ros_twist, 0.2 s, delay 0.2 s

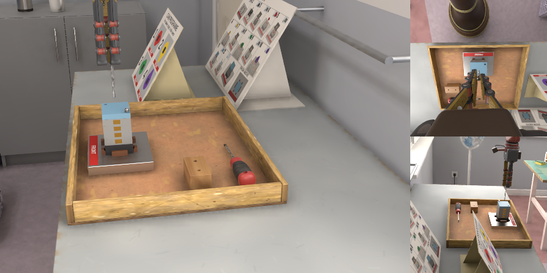R 483 189 229, 0 0 -100, -17 99 0, 7. Base. Camera 616 -842 494, 5 92 -40, 100 -5 0

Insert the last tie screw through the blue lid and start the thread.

twist: {linear: {x: -0.018, y: 0.020, z: -0.044}, angular: {x: 0.00, y: 0.00, z: 0.00}}
gripper: {position: 0.000}
cmd_vel: {linear: {x: 0.000, y: 0.000}, angular: {z: 0.00}}
